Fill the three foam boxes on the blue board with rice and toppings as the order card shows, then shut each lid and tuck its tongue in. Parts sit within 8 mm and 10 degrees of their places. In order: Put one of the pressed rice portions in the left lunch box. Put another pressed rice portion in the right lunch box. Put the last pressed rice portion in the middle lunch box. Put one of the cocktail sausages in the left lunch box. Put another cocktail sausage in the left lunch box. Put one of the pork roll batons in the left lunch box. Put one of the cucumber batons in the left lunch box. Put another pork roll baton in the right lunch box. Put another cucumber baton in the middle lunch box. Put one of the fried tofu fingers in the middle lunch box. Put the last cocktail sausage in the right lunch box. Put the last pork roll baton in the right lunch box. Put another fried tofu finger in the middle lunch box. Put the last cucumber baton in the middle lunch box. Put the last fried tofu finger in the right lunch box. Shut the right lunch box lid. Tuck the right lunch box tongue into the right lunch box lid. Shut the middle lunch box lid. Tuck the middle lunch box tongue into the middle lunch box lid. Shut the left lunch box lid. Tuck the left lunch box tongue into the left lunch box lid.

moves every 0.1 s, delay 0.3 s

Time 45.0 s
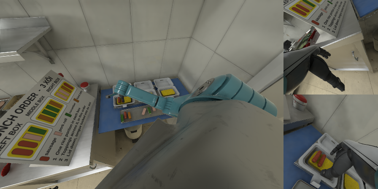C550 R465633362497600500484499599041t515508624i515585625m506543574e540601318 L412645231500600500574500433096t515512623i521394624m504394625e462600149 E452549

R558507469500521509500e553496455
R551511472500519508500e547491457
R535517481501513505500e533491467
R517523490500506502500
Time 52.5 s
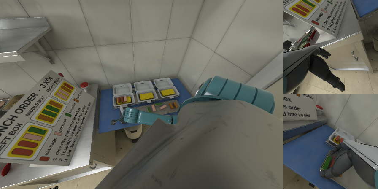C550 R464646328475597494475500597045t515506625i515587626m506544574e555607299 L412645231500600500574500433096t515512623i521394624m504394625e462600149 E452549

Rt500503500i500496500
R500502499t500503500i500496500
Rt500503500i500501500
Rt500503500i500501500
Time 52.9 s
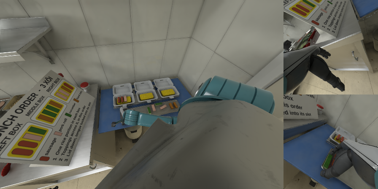C550 R464648326475597494475500597041t515508625i515584626m506544574e556608297 L412645231500600500574500433096t515512623i521394624m504394625e462600149 E452549

Rt500503500
Rt500503500
Rt500503500
Rt500503500
Rt500503500
Rt500503500
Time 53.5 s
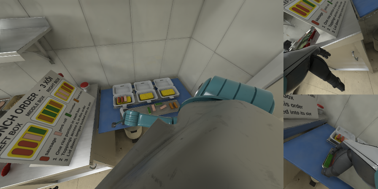C550 R464648326475597494475500597036t515514625i515585625m506544574e556608297 L412645231500600500574500433096t515512623i521394624m504394625e462600149 E452549

Rt500503500
Rt500503500
Rt500501500i500497500
Rt501505499i501493500m500500498
Rm500500497
Rt500507499i501492500m500500497
R500500500t500508499i501491500m500500497
Rt500509499i501490499m500500497
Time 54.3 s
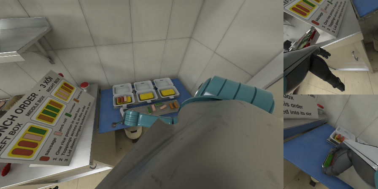C550 R464648326475597494475500597032t515517625i515584625m506544573e556608297 L412645231500600500574500433096t515512623i521394624m504394625e462600149 E452549

Rt500511498i501490499m500500497
Ri500490499m500500497
Rm500500497
R500499500t500509499m500500497
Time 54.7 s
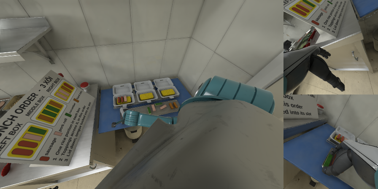C550 R465648326475597494475500597030t516518624i515581626m506544569e556608297 L412645231500600500574500433096t515512623i521394624m504394625e462600149 E452549

R500489500t500508499i501492499m500500497
R500477501
R501466505t500507499i501493499m500501498e498497512
R503463512e497496518
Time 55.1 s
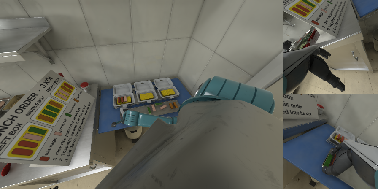C550 R465648326475597494475500597029t515519624i515581625m506544565e556608297 L412645231500600500574500433096t515512623i521394624m504394625e462600149 E452549

R506472530i500494500
R509487548t500506499
R511496560499501500500
R512499563m500500501
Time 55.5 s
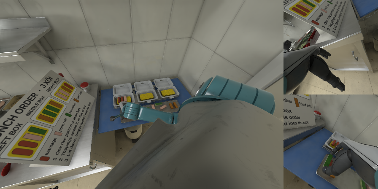C550 R465634330475597494475500597030t515518624i515581625m506545563e555607301 L412645231500600500574500433096t515512623i521394624m504394625e462600149 E452549

R511501560500501501500
R510504553e505486522
R507511536
R504520518
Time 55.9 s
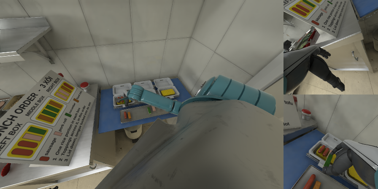C550 R470632354475597493476501597030t515518624i515582625m506545563e557602312 L412645231500600500574500433096t515512623i521394624m504394625e462600149 E452549

R501522505
R500519501i501494500
R500512500t500502500i500498500
R500506500t500499500i500501500
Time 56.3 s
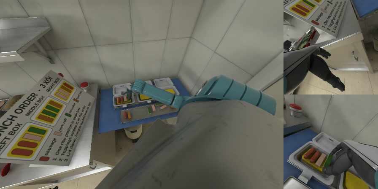C550 R472638367475596493477501597030t515518624i515582625m506545564e558598318 L412645231500600500574500433096t515512623i521394624m504394625e462600149 E452549

hold
Rt500498500i500502500
Rt500498500i500502500
Rt500496500i500504500
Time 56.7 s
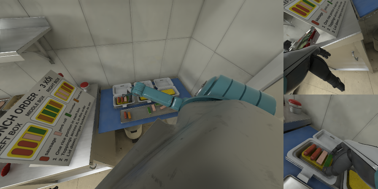C550 R472642367474596494477500597032t515517624i515583625m506545564e558599316 L412645231500600500574500433096t515512623i521394624m504394625e462600149 E452549

Rt500497500i500503500
Rt500495500i500501500m500499505
Rt500496500i500497500m500499507
Rm500499507
Rt500496500m500500505e494508489
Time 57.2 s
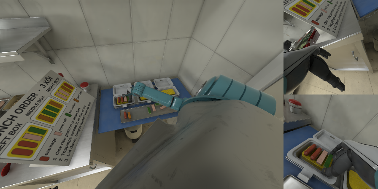C550 R472642367474596494477500597038t515514624i515587625m506545564e558599316 L412645231500600500574500433096t515512623i521394624m504394625e462600149 E452549

Rm500500502e487515478
Rt500497500e483517473
Rt500497500e481516473
Rt500497500e479515474
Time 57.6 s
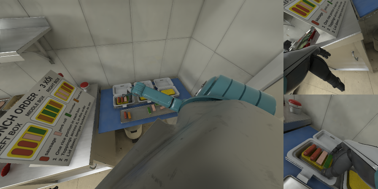C550 R472642367474596494477500597038t515511624i515584625m506544572e557600314 L412645231500600500574500433096t515512623i521394624m504394625e462600149 E452549

Rt500497500e483511480
hold
Rt500497500
hold
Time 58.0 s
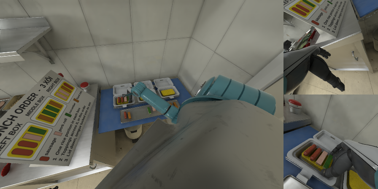C550 R472642367474596493476500597039t515510624i515584625m506544572e549607304 L412645231500600500574500433096t515512623i521394624m504394625e462600149 E452549

hold
R501488499
R504475498501498500500t499501500i500497500m500500502
R515472495503486499500t500509500i501492500
R529479489504473497500t500512500i500488500
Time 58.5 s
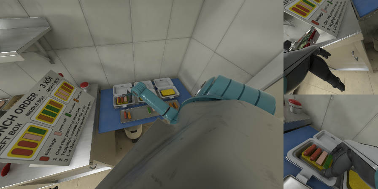C550 R472642367475596493477500597040t515509624i515584625m506544572e547608301 L412645231500600500574500433096t515512623i521394624m504394625e462600149 E452549

R540489485506463496500t500511500i500488500
R545497483507457495500t500510500i500489500
R547501482507455495500t500509500i500495500
R548501481506454495500t500499500e558445515
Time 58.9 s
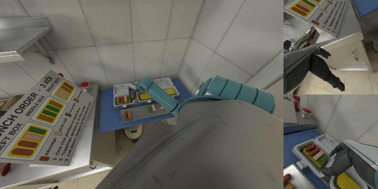C550 R480632364479597492453497588028t515517624i515575625m506544574e557605305 L412645231500600500574500433096t515512623i521394624m504394625e462600149 E452549

R548501481506455496500t501503499i501493499m500500499e545447512
R547502482506455496500t500503500i500498500m500500501e533455508
R545506483506457496500t500504499i500497499m499500500
R540510485506462496500t500500501i500502500m500500501
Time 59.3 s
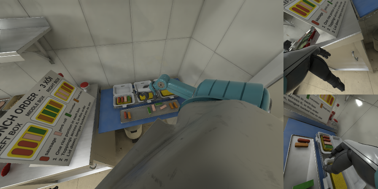C550 R500633356492599493410496542017t515524624i515568625m506544574e584586311 L412645231500600500574500433096t515512623i521394624m504394625e462600149 E452549

R526518490504475497500t500501500i500499500
R513522496501488499500t500504499i500496499m500500499
R504516499t500502500i499500500m500500499
R501507500i500502500m499500500
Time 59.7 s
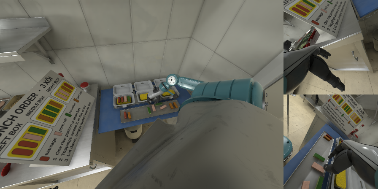C550 R518636349499600500401499487013t515526624i516565625m506543574e595572312 L412645231500600500574500433096t515512623i521394624m504394625e462600149 E452549

Rm500500501
Rt500499500
hold
hold
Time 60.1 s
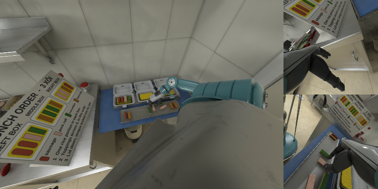C550 R520641349500600500402500482011t515528624i516565625m506544574e594573312 L412645231500600500574500433096t515512623i521394624m504394625e462600149 E452549

R500505501501500499500
R500510502
R500514501
R500514500t500502500i499499500
R500511500t500504500i500497500
R500507500t500504500
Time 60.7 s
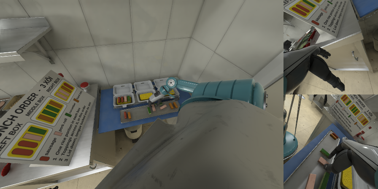C550 R520643349501600501402501482013t515527624i516566625m506544575e594574313 L412645231500600500574500433096t515512623i521394624m504394625e462600149 E452549

Rt500504500i500497500
Rt500504500i500497500
Rt500499500i500497500
Rt500502499i500498499m500500499
